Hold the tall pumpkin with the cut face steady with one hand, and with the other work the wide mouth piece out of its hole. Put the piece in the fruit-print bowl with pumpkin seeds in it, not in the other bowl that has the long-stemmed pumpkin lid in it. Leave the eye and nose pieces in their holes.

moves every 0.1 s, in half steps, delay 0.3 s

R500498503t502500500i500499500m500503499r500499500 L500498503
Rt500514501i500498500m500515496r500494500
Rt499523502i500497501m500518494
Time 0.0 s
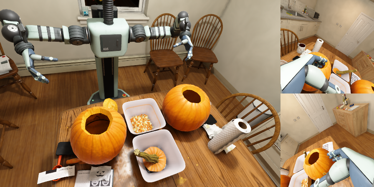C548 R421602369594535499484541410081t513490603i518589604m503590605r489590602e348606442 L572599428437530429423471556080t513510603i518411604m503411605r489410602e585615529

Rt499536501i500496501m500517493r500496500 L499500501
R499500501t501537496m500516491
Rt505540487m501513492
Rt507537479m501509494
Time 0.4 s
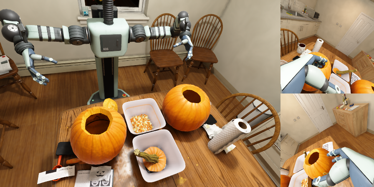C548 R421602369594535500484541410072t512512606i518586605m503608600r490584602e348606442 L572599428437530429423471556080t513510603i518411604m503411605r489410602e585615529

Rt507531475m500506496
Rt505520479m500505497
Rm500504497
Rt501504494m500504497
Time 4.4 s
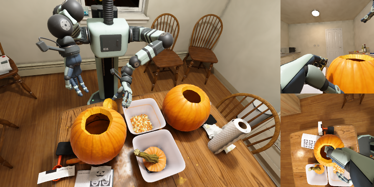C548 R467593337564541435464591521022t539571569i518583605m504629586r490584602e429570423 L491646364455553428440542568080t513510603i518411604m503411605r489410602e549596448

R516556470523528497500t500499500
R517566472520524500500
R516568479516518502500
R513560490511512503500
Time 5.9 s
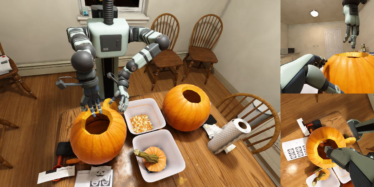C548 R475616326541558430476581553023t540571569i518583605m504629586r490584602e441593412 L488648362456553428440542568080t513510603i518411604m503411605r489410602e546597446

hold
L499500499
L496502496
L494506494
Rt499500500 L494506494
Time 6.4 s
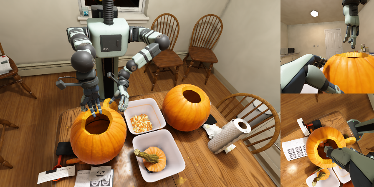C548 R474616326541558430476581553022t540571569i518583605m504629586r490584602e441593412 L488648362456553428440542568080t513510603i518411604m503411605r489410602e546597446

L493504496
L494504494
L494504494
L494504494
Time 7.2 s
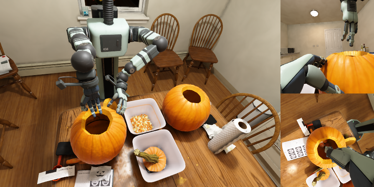C548 R475616327542558430476581553022t539571569i518583605m504629586r490584602e441593412 L486650358456553427440543567080t513510603i518411604m503409605r489410602e543599444

hold
hold
hold
R494528503504506501500 L499500501
R490560498510510504500
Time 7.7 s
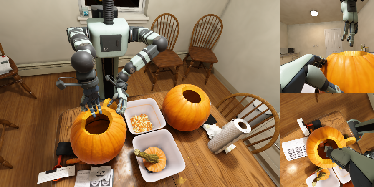C548 R474616326541558430476581553023t540571569i518583605m504629586r490584602e441593412 L487650359456553428440543568080t513510603i518411604m503410605r489410602e543599444

R493584496511508506500 L499502499
R499596499510504504500
R500602503510502504500 L499500501
R500602503508502503500
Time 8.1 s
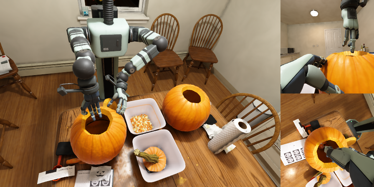C548 R473627325536563431477577559023t540571569i518583605m504629586r490584602e440599410 L487650359456553428440543568080t513510603i518411604m503410605r489410602e543599444

R497600497501504504500
R496594493497506506500t499500500 Lm500502501
R496580501499504504500
R493568510504502504500
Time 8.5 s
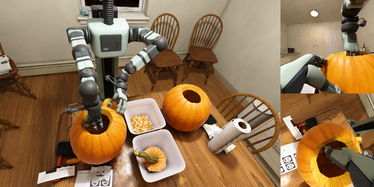C548 R473650324533568434476574564022t540571569i518583605m504629586r490584602e441608408 L487650359456553427440543568080t513510603i518411604m504409605r489410602e543599444

R490550518508502503500
R488538523510502504500
R488528525513504504500t501500500e500522500
R488524528513504504500
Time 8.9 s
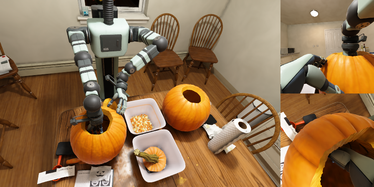C548 R473666324529570435475571566022t539571569i518583605m504629586r490584602e442616407 L487650359456553427440543568080t513510603i518411604m504410605r489410602e543599444

R486520528513504504500
R487514530511504506500t500500499e503510500 Lm499502500e497502497
R484510527510512507500e506516503 L497500503m499503500
R481508521507520507500e506520503 L497500506499500499500
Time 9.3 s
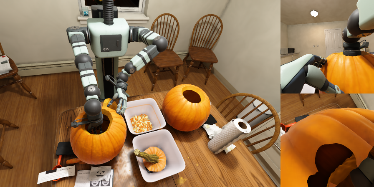C548 R470672329525577441475564573022t540571569i518583605m504629586r490584602e442618407 L487650359456553427440543568080t513510603i518411604m504410605r489410602e543599444

R480506520504526507500 L496502510497500500500
R480506520503526506500 L494500511497502500500
R484506518501518504500m500502498 L496500510497502500500
R488506520501510504500m500505494 L496498507
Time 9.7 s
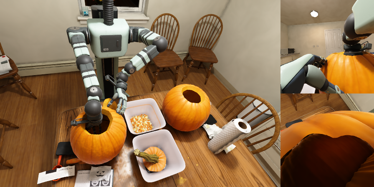C548 R467674332513582444482558580022t539571568i518583605m504627587r490584602e443620408 L486650359456552427440544567080t513510603i518411604m503410605r489410602e543600444

R493502513500504503500m500507491 L497498506499500499500m500502501
R497500508m500509488 Lm501502501
Rm501510487
Rm502511485
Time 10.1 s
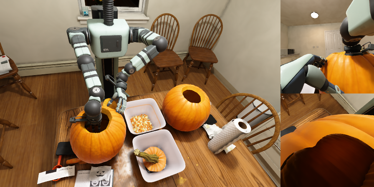C548 R464675334505583445488556582021t539571568i518583605m503625590r490584602e444619408 L486651360456551426441545567080t513510603i518411604m503411605r489410602e543599444

Rm503512483
Rt500500501
Rm503511485
Rm503510485
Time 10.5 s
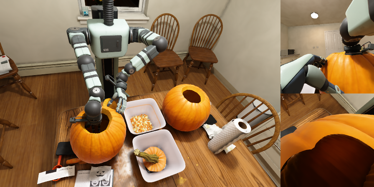C548 R464675333504583444488556582022t539571568i518583605m503628587r490584602e444620408 L486651360456551426441545567080t513510603i518411604m503411605r489410602e543599444

Rm503508487 Lm501501500
Rm503505492
hold
Rm502505492
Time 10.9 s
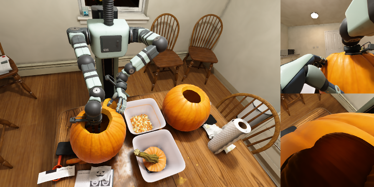C548 R464675333504582443488557582024t539571569i518583605m504632582r490584602e444620409 L486651360456551426441545567080t513510603i518411604m503411606r489410602e543599444

Rm501505492
R501496507500492497500m500505492 L499496501
R508494503499480496500t500500499m499505492 L500496497501500501500m500500499
R514490497499474493500 L501496493504500501500m500499500
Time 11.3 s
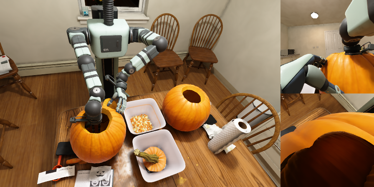C548 R464675334505582444488557582024t539571569i518583605m504632582r490584602e444620409 L486651361456551426441545567080t513510603i518411604m504411605r489410602e543599444

R516488493496470490500m498501497e486494494 L503496492504500501500
R513486487492476491500m499496505e486482494 L503498494
R514480483487484493500m500493509e492492497
R512474480483492491500e499504499
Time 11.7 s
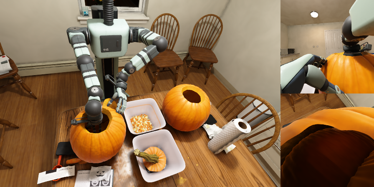C548 R468674331518581444478559578026t539571568i518583605m503636576r490584602e443619408 L486650359456552427440543567080t513510603i518411604m504410605r489410602e543599444

R510464476480494491500m501497504e501500499 Lm499501500
R512446480483496494500e494482500 Lm499502500
R509432489487498496500e493466501
R501418501493496493500m500500501e496452501
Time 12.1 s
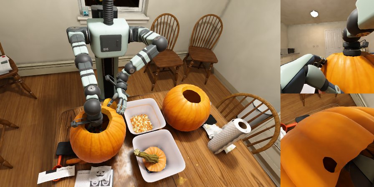C548 R472668325528572437475569568023t539571568i518583605m503629584r490584602e442618408 L487650359456552427440543567080t513510603i518411604m504409605r489410602e543599444

R500410517500494494500e496454501 Lm499501501
R498402518499496496500e496456504 L500498503501500501500m499502501
R497400514496496496500e493456507
R496402513493496496500t500500501e493456507
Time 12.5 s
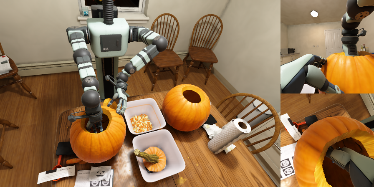C548 R474651324533568434476573564022t539571568i518583605m504629585r490584602e441608408 L487650359456553427440543567080t513510603i518411604m503410605r489410602e543599444

R493402513490498496500e496460507 L499500501
R494410514492498497500e494470511
R496422516492498497500e494472508
R494450514e494480506 Lm500502500
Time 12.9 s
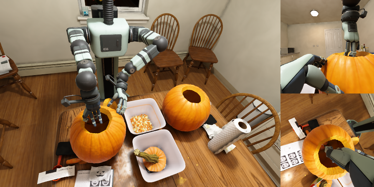C548 R473629325536563432477577559022t539571568i518583605m504629586r490584602e440597410 L487650359456553427440543568080t513510603i518411604m503410605r489410602e543599444

R497480511
Lm501502500
hold
R497500506
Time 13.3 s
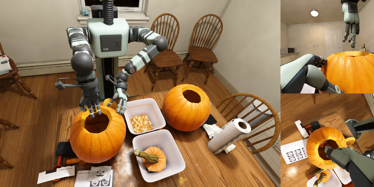C548 R473617326538560430478580556022t539571569i518583605m504629586r490584602e439592412 L487650359456553427440543568080t513510603i518411604m503410605r489410602e543599444

hold
R496500507t500500499
Rt505493508i499501500m500489509r500497500 Lm500501501
Rt505468529i498503500m499456520r500482497
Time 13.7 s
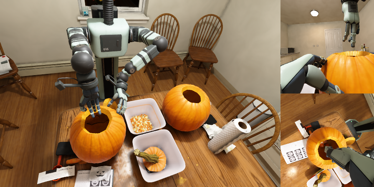C548 R473617326538560430478580556022t539571569i518583605m504629586r490584602e439593411 L487650359456553427440542568080t513510603i518411604m503411605r489410602e543599444

Rt488443536i496505499m500421502r501456480
Rt471435526i496504499m502425468r502457463
Rt470448508m503456461r502474462
Rt481469498
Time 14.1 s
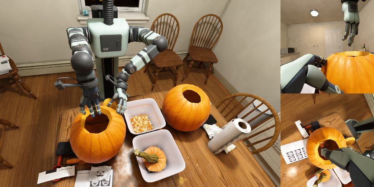C548 R473617326538560430478580556028t544543596i515587605m502580605r489560597e439593411 L487650359456553427440542568080t513510603i518411604m503410606r489410602e543599444

hold
Rt497494498m500499495r500499495
Rt498498499m500500496r500500496 Lm500501500
hold
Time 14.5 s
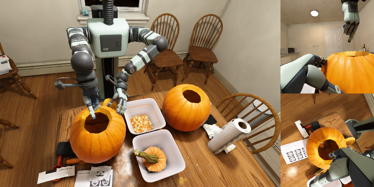C548 R473617326538560430478580556058t515492604i513587604m505537566r491534560e439593411 L487650359456553427440543568080t513510603i518411604m503410606r489410602e543599444

hold
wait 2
R469514497499498499500t500507502i500498501e491484503
R439528487499494499500t500510499i500494501e473470501
R415538485497494497500t500512494i500491497e449462499
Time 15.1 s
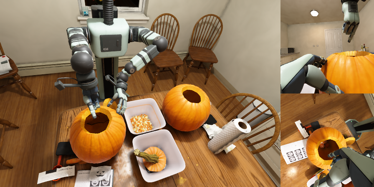C548 R473617326538560430478580556060t513490603i513587604m505537562r491534556e439593411 L487650359456553427440542568080t513510603i518411604m503410605r489410602e543599444

R403544483496494496500t500512488i500490492e429464496
R400550489494492494500t500510488i500491488
R404558496493492493500t500507493i500492490 Lm500500499
R411566506490492490500t500504497i500497494
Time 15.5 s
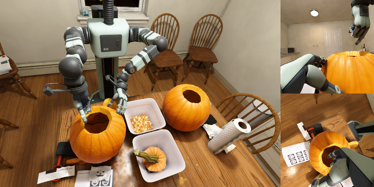C548 R460624322542558430477581554042t513502601i513578604m505537562r491534556e428584412 L487650359456553427440542568080t513510603i518411604m503411605r489410602e543599444

R419574518486490489500t500503499i500497498
R436582535482490487500t500502499i500499500 Lm500500501
R454588550479490484500t500507498i500495499m500500499r500500499
R472586563476490484500t500501499i500498499m499500500
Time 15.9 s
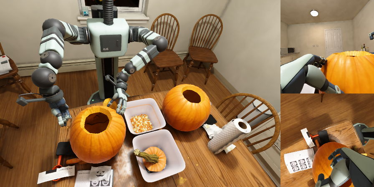C548 R440637321550550429480586547029t513511591i513569592m505537562r491534556e404579414 L486650359456553428440542568080t513510603i518411604m503410604r489410602e543599444

R488584573476492484500t500503500i500496499m500500499
R501578583478492486500t500498501i500500501m500500501 Lm501501500
R509572586479492487500i500501500
R516564591479492487500t500498500i500501500
